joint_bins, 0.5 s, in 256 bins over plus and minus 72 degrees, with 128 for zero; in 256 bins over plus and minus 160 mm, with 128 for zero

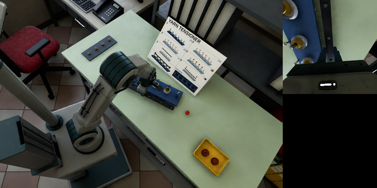R joints -2 26 20 124 -15 33 -94, 444 135 41, 0 0 -100, -80 -60 0, 23. Torso joints 511. Base. Camera 145 -299 1040, 25 38 -89, 90 -42 7

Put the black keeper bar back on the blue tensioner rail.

123 127 130 102 135 155 125 29 128 128 128 128
